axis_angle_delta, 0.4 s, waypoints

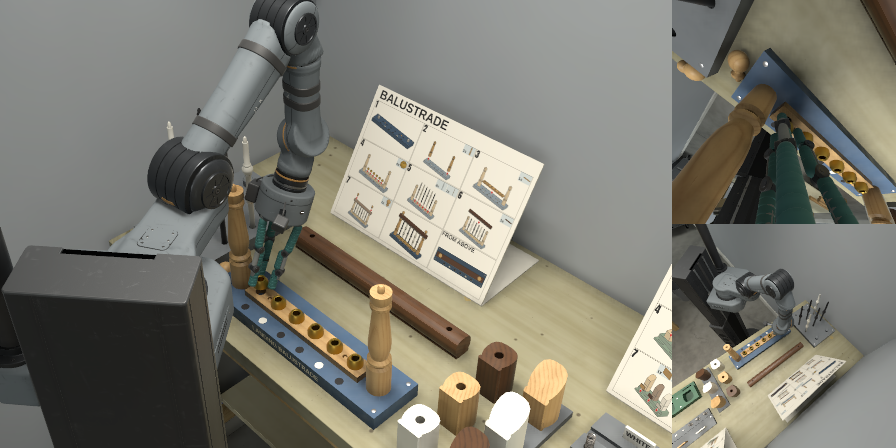R 361 -94 937, -26 26 -93, 67 -64 -37, 28. Base. Camera -885 -385 2083, 78 9 -63, 11 -99 -1

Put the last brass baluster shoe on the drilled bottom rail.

position: 0.0 0.0 -0.2; rotation: -0.96 -0.28 0.05 0.6; gripper: 2.2
base: 0.0 0.0 0.0
